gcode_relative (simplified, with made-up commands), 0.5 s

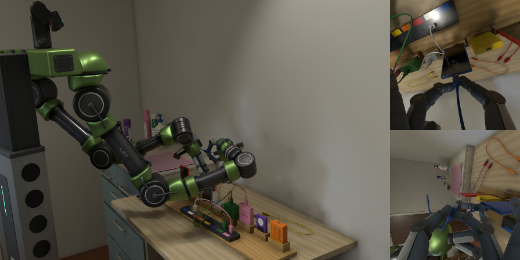R 559 -291 266, 25 92 -31, 8 -34 -94, 46, tips 0 -14 149, 12 96 132, -12 3 144. L 541 -262 187, 36 -19 -91, 58 81 6, 53, tips 0 14 144, 12 -104 128, -12 -7 139. Base. Camera -608 -1476 748, 66 72 -23, 73 -68 -5

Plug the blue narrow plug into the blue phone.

T1 G91 G1 X0.0 Y0.0 Z0.0 A0.0 B0.0 C0.0 S31.1
T2 G91 G1 X-0.4 Y0.1 Z-6.8 A-0.1 B0.1 C-1.0 S37.0
